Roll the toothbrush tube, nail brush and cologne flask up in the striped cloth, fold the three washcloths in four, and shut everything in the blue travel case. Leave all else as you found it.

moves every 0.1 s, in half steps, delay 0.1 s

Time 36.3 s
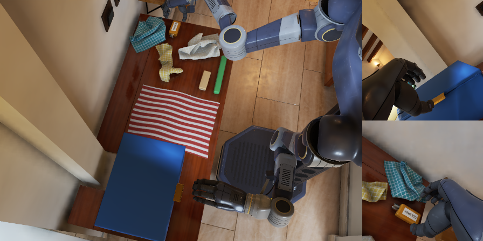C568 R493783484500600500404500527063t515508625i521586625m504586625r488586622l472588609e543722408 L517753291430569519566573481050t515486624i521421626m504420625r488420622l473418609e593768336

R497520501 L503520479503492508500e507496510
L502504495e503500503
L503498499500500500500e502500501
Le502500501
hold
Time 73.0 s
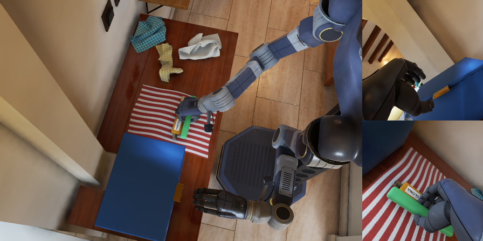C568 R507797368501600500402501520021t515528624i522564626m504564625r488564622l472560609e581764423 L517757287425564517563577486050t515486624i521421626m504420625r488420622l473418609e595767339

hold
hold
Rt500510498i499494498m500497499r500498499
Rt500504499i500498499m500499499r500499500
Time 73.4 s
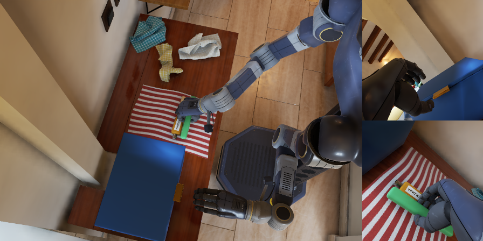C568 R507797368500600500402500520021t515528624i522564626m504564625r488564622l472560609e581764423 L517757287425564517563577486050t515486624i521421626m504420625r488420622l473418609e595767339

Rt500499500i500501500m500501500r500501500l500501500
Rt500498500i500502500m500502500r500503500l500503500
Rt500497500i500504500m500504500r500504500l500504500
Rt500496500i500505500m500505500r500505500l500505500
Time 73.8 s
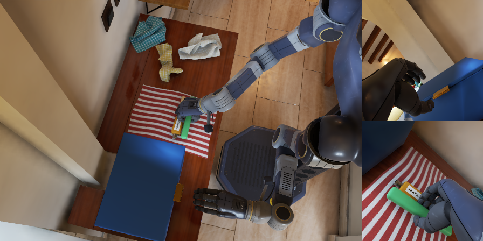C568 R507797368500600500402500520025t515525624i521565626m504566625r488565622l472562609e581764423 L517757287425564517563577486050t515486624i521421626m504420625r488420622l473418609e595767339

Rt500495500i500509500m500506500r500507500l500510500
Rt500498500i500509500l500510500
Ri500508500l500508500
hold
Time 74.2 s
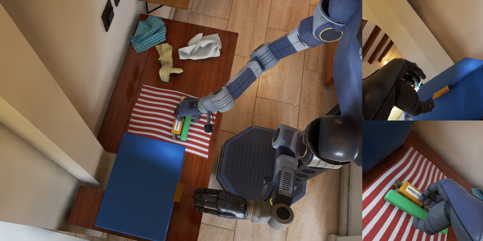C568 R507797369500600500402500520036t515521624i521573625m504572625r488572622l472573609e581764423 L517757287425564517563577486050t515486624i521421626m504420625r488420622l473418609e595767339

Ri499502500
hold
Ri499500500
Ri500499500
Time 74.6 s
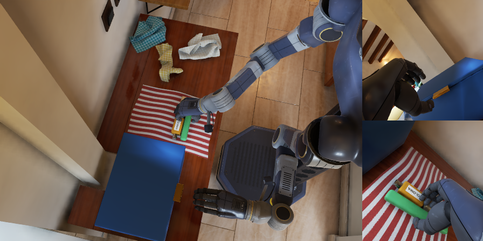C568 R507797368500600500402500520038t515521624i521576625m504572625r488573622l472575609e581764423 L517757287425564517563577486050t515486624i521421626m504420625r488420622l473418609e595767339

Ri500498500
Ri500498500
R504488502i500497500
R505454502
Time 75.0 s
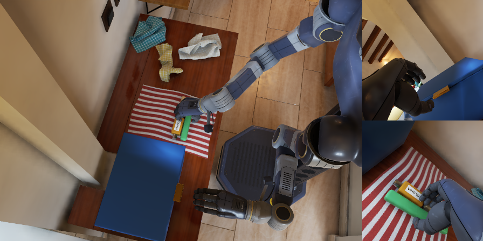C568 R507797369500600500402500520037t515521624i521574625m504572625r488573622l472575609e581764423 L517757287425564517563577486050t515486624i521421626m504420625r488420622l473418609e595767339

R515430507e481490507
R536436517499494502500e506500516
R556452527500488500500
R562458533500486500500
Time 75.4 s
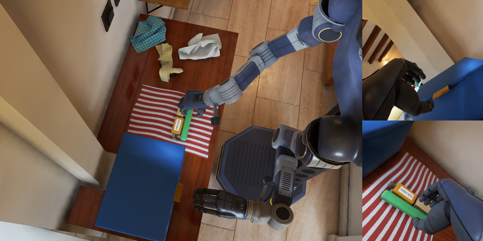C568 R512785371500600500401500517036t515521624i521572625m504572625r488573622l472575609e581764425 L517757287425564517563577486050t515486624i521421626m504420625r488420622l473418609e595767339

R560458532500486500500
R560460532501486498500
R552466526501488498500
R529480513
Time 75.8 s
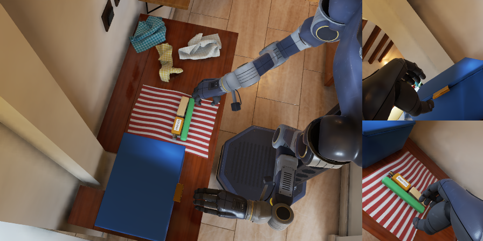C568 R525775378500600499400500507036t515521624i521572625m504572625r488573622l472575609e592768427 L517757287425564517563577486050t515486624i521421626m504420625r488420622l473418609e595767339

R509494504
hold
hold
L491518505502498510500t500494500i500506500m500506500r500506500l500506500
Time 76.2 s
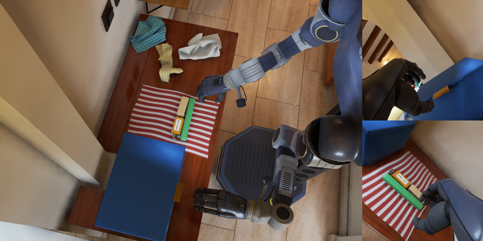C568 R527774379500600500400500505036t515521624i521572625m504572625r488573622l472575609e594768427 L517757287425564517563577486050t515486624i521421626m504420625r488420622l473418609e595767339

L479536508504498520500t500488500i500512500m500512500r500512500l500512500e519492517
L474544508505498522500t500488500m500512500r500512500l500512500e525494507
L477544507503498521500t500493499i500504499m500502499r500506500l500506500e522498501
L477542507503498521500t500499500i500503500m500503500r500503500l500502500e512500497
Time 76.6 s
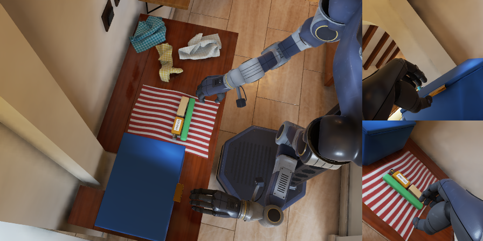C568 R527774379500600500400500505036t515521624i521572625m504572625r488573622l472575609e594768427 L512764288417553518552585489028t515475625i521432626m504432625r488431622l472430609e598766341

L477540507503498521500t500496499i500504499m500502499e508502493
L487524505503498512500t501485496i500510498m500506499e505502494
Lt500497500i500502500m500501500
L502500501500500500500t501491498i500504499m500503500
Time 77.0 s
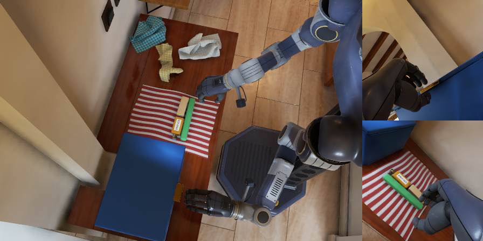C568 R527774379500600500400500505036t515521624i521572625m504572625r488573622l472575609e594768427 L508771290411542518541591492015t516466622i521439624m504435624r488433622l472431609e600766340

Lt499508502i500495501m500499501
hold
L498498499
L493498501
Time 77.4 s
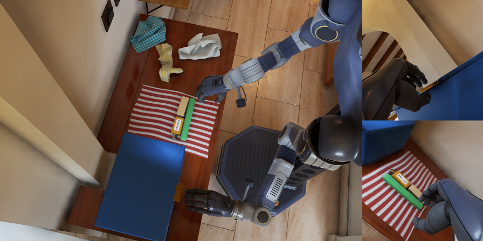C568 R527774379500600500400500505036t515521624i521572625m504572625r488573622l472575609e594768427 L507771290411542518541591492022t515471624i521435625m504434625r488433622l472431609e600766340

L490500502
L492500503
L492500503
L490500502
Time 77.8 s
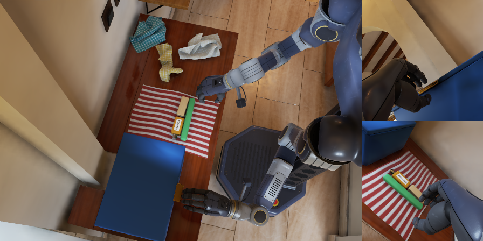C568 R527774379500600500400500505036t515521624i521572625m504572625r488573622l472575609e594768427 L505771290411542518541591492024t515473624i521434625m504434625r488433622l472431609e600766339

L490500502
L491500505
L492500503
L492500503
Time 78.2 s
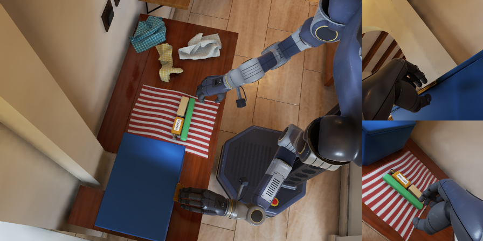C568 R527774379500600500400500505036t515521624i521572625m504572625r488573622l472575609e594768427 L503771291411542518541591492024t515473624i521434625m504434625r488433622l472431609e600767338

L492500503
L490500502
L490500502
L492500503
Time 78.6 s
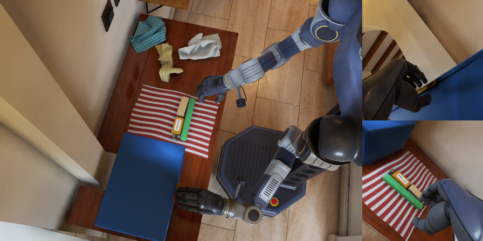C568 R527774379500600500400500505036t515521624i521572625m504572625r488573622l472575609e594768427 L500772291411542518542591492024t515473624i521434625m504434625r488433622l472431609e601767337

L492500503
L493500501
hold
hold
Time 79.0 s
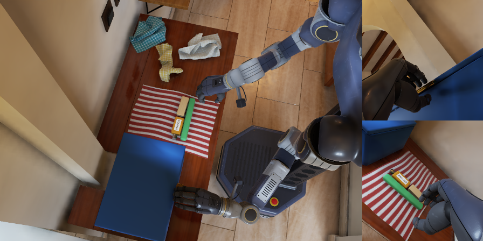C568 R527774379500600500400500505036t515521624i521572625m504572625r488573622l472575609e594768427 L498772292411542518541591492024t515473624i521434625m504434625r488433622l472431609e601768336

hold
L502496501
L502492501
L502488501
L503486499499500497500
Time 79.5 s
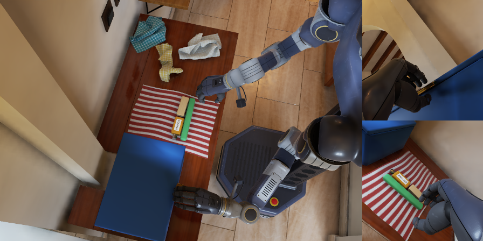C568 R527774379500600500400500505036t515521624i521572625m504572625r488573622l472575609e594768427 L498771292411542518542591492024t515473624i521434625m504434625r488433622l472431609e601768336

L503486499
L502488501
L502486501499500497500
L502486501
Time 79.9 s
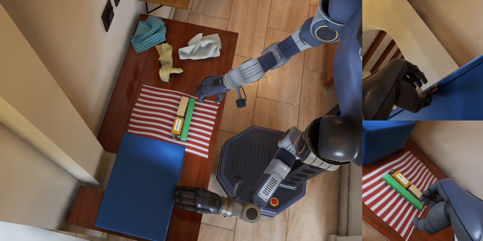C568 R527774379500600500400500505036t515521624i521572625m504572625r488573622l472575609e594768427 L498768292412544518543590491027t515475625i521434625m504434625r488433622l472431609e601768336

L502484501t501495500
L502482501
L504482500501500498500t501490499
L504484500499500497500t501488498
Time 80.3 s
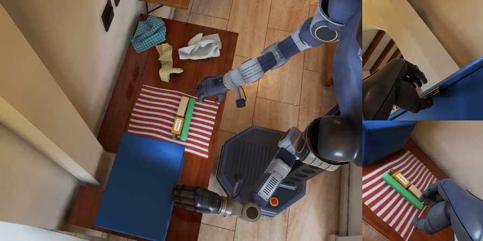C568 R527774379500600500400500505036t515521624i521572625m504572625r488573622l472575609e594768427 L497766292413545518544589491031t515480626i521434625m504434625r488433622l472431609e601768336

L504484500t501487497
L506482501t500486497
L506484501501500498500t500486497
Lt500486497
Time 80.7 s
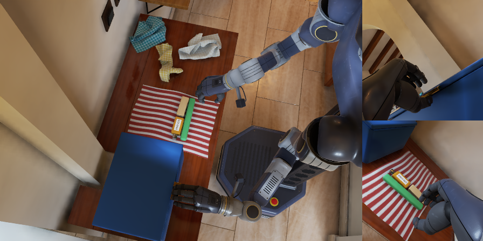C568 R527774379500600500400500505036t515521624i521572625m504572625r488573622l472575609e594768427 L498764292413546518545589491027t515476625i521434625m504434625r488433622l472431609e601768335

hold
hold
hold
L499504502t501493498
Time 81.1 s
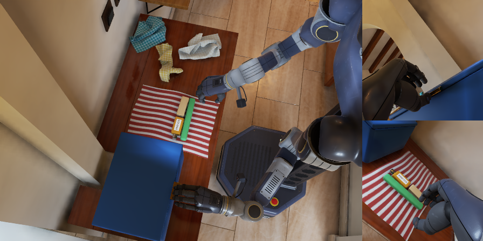C568 R527774379500600500400500505036t515521624i521572625m504572625r488573622l472575609e594768427 L498763292413547518546588491021t515470624i521434625m504434625r488433622l472431609e602768336

L502508501499502502500t501495499
L504512502
L502512501499500502500t501497499
R502500501 L501512503
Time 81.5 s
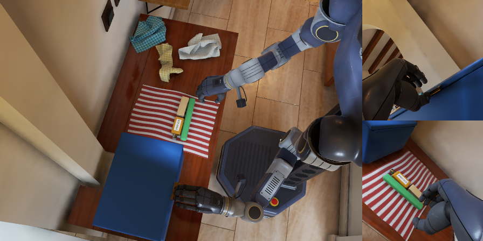C568 R527774379500600500400500505036t515521624i521572625m504572625r488573622l472575609e594768427 L499764291413546518545589490020t515469623i521434625m504434625r488433622l472431609e601768336

L499512502501500503500t501498500
L499512502t501499500
L497514501
L497512503501500503500t501498500
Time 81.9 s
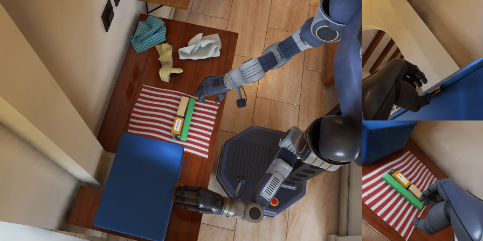C568 R528774379500600500400500505036t515521624i521572625m504572625r488573622l472575609e594768427 L500767291413545518544589491022t515471624i521434625m504434625r488433622l472431609e601767336

L497512503t501498500
L497514503t501499501
L495514502501500503500
L495516502t501503501
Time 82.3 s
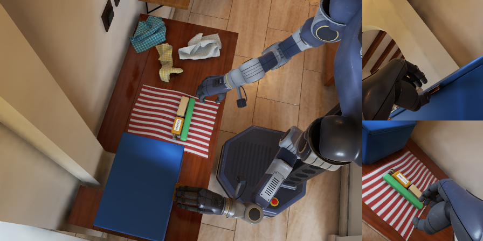C568 R528774379500600500400500505036t515521624i521572625m504572625r488573622l472575609e594768427 L500768291412544518543590491019t515468623i521434625m504434625r488433622l472431609e601767336

L494518504t501505501
L494518504500502500500t501507502
L494516504499502502500t501508502
Lt500503500
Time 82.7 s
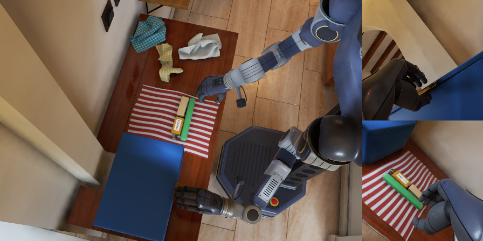C568 R527774379500600500400500505036t515521624i521572625m504572625r488573622l472575609e594768427 L499771292412543519542590491023t516472625i521434625m504434625r488433622l472431609e601768336

Lt499500500
hold
Lt499499500
Rt501500500i500501500
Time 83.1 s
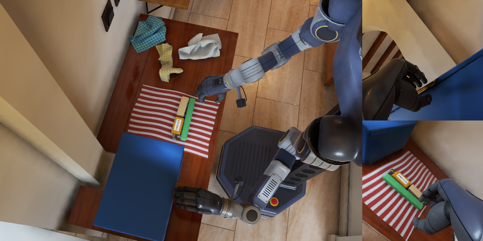C568 R527774379500600500400500505036t515521624i521572625m504572625r488573622l472575609e594768427 L499771292411542518541591491024t515473625i521434625m504434625r488433622l472431609e601768336

Rt515506500i501511501m500505502r500501500
Rt541526492i503535496m499522503r499512501l499504500
Rt551547477i504554485m500556495r498532500l496516497
Rt536561461i505555474m500570479r496558485l491533489
